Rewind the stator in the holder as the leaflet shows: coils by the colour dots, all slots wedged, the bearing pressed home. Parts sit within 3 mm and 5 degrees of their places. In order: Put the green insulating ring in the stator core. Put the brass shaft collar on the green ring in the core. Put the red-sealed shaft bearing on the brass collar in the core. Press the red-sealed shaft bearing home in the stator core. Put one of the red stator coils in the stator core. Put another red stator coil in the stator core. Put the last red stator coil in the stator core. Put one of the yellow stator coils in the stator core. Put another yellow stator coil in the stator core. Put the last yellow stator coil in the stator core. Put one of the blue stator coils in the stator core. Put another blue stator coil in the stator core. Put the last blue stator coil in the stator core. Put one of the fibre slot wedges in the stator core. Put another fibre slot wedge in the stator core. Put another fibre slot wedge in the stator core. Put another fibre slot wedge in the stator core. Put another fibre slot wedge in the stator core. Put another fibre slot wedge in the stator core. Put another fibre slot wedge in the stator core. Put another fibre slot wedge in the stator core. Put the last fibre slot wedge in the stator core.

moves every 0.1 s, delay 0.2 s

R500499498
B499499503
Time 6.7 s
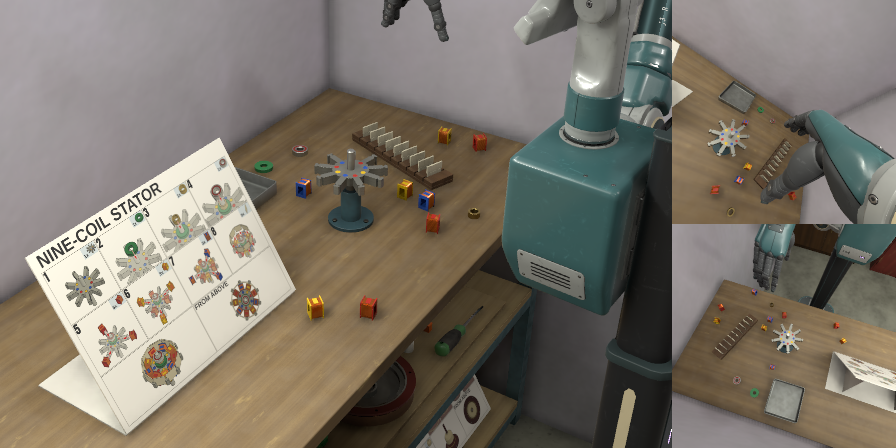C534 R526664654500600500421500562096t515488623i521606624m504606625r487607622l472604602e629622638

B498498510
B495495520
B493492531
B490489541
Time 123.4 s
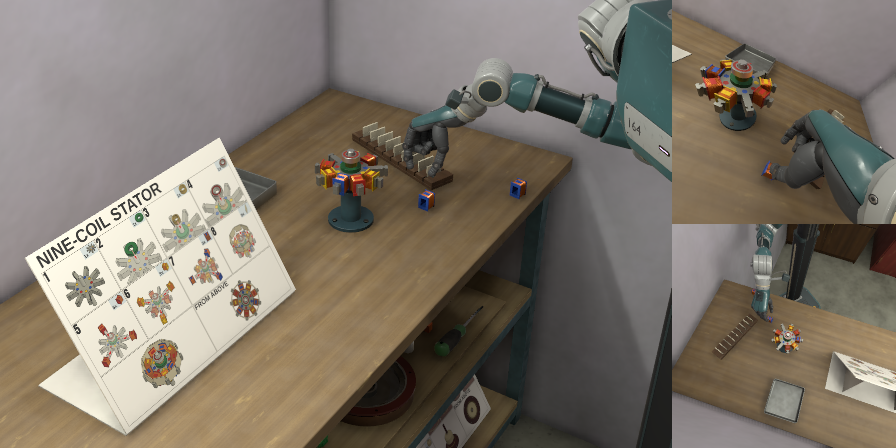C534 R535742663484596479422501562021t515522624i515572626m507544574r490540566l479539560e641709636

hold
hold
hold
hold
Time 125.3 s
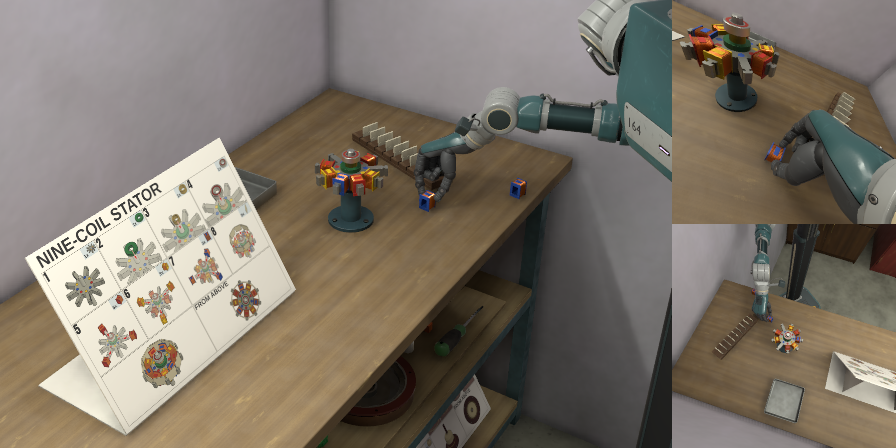C534 R538755663482596477422501563011t515527624i515563626m507544574r490540566l479539560e646706636

Rt501514496i502487496m500500497r500500497l501500497
Rt502516496i502487496m500500497
Ri502486496m500500497r500500497l501501497
R500499499i502486495m500500497r500500497
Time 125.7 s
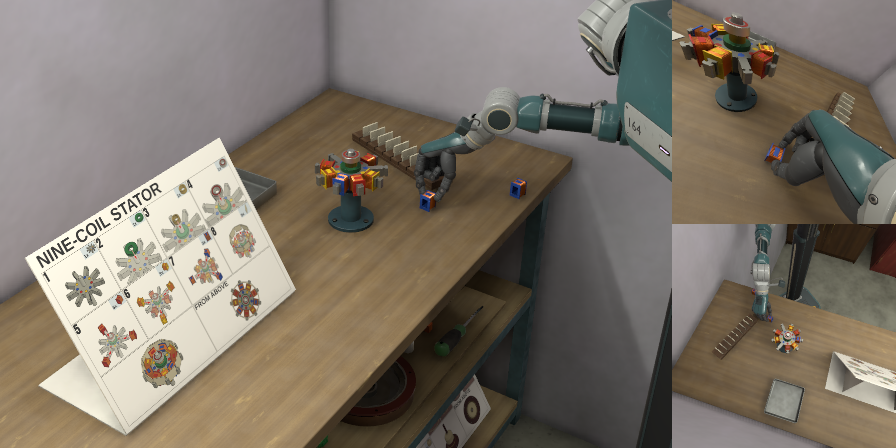C534 R538755663482596477422501563010t515527624i516561625m507544573r490540564l479539558e646706636

R499493499500501500500i502485495m500500497l501500498
R498487498500504500500m500500497r500500497l500500498
R496483495500509500500e496504496
R494483493500514500500i502486495m500500497r500501497l500500498e495506495
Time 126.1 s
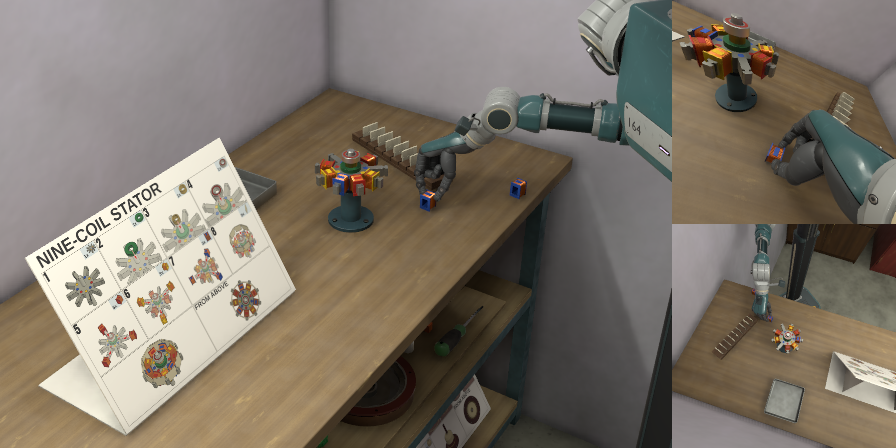C534 R538754663482596477423501564009t515528624i516561626m507544569r490540561l479540555e646706636

R492483492499517500500e491508495
R491484491499518500500m500500497l500501498e488511495
R491483491499518501500e486511497
R491483490500518501500m500501498r499501499e484511499
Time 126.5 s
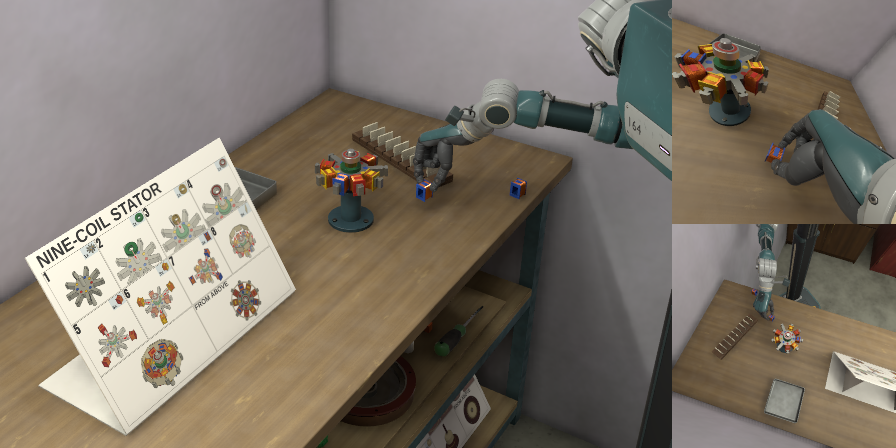C534 R536748661478595480435501576010t515528624i516561625m507544566r490541558l479540553e644708634

R490483491500519500500e480510502
R490484490499519500500t502515496r500501499l500501499e476510503
R490485490499518501500e473513499
R490485490499518501500e471514498
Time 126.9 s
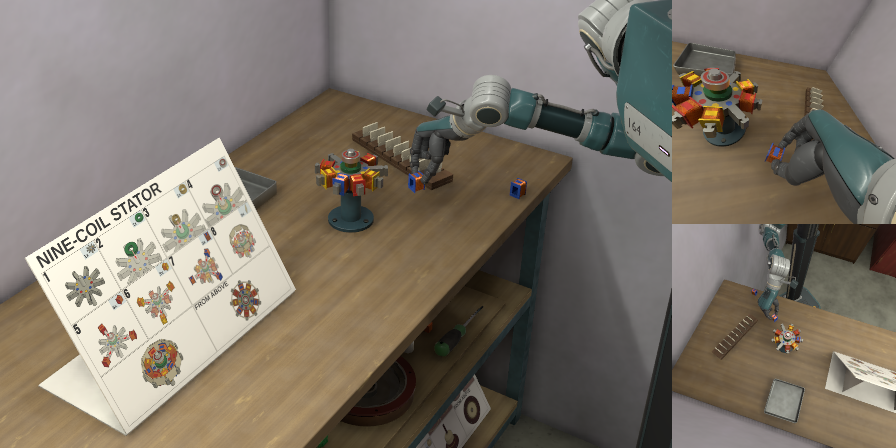C534 R532741658472595486458501591010t515528624i516561625m507545563r490541557l478541551e637713633

R490485491500518500500r500501499e468513496
R489486492500516500500e467512493
R488493493500511500500e472510493
R488498495500505500500e479507497
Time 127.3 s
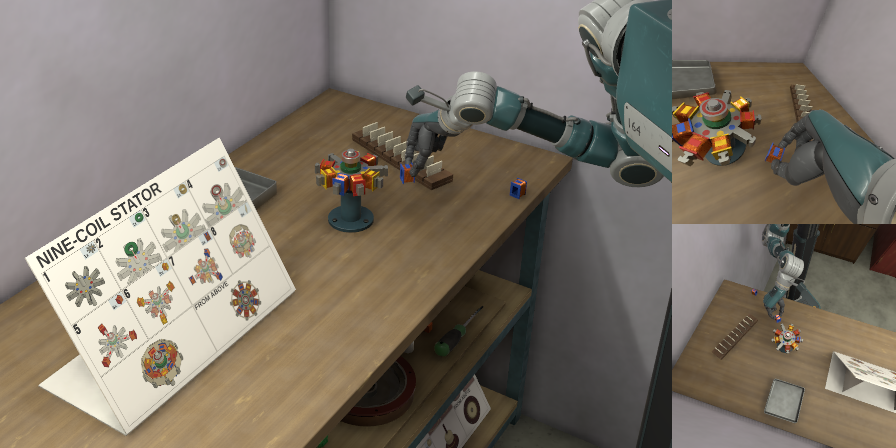C534 R527734655468594493484502599010t515528624i516561625m507545563r490542556l478542551e625718632

R492500497500502500500
hold
hold
hold
